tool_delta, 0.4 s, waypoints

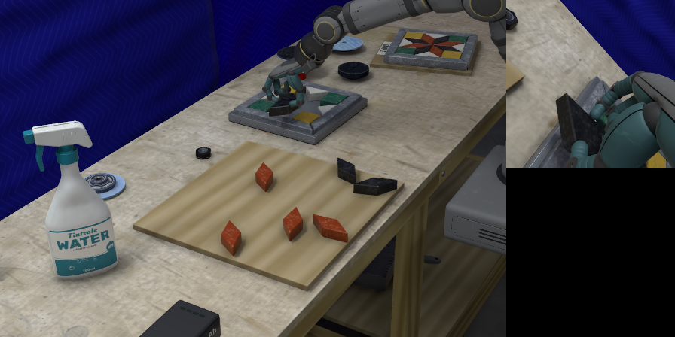R 36 732 1575, -1 100 -3, -84 1 54, 17, tips 14 18 91, 15 58 92, 5 37 53. Base. Camera 802, -2 49 87, 100 4 0

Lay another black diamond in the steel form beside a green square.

R437540513499500509485t500508497i501490496m500500500 B500500500
